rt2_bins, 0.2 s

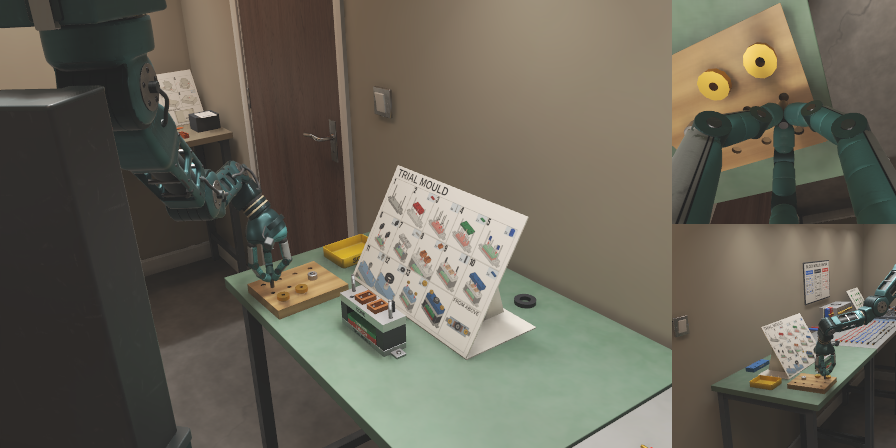R 568 19 74, 0 1 -100, 7 100 0, 4, tips 0 -10 151, 8 5 152, -11 6 152. Base. Camera -632 -500 746, 88 26 -39, 25 -97 -7

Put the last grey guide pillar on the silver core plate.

0 125 119 141 128 128 133 255 128 128 128 128 128 128 128 128 128 128 128 128
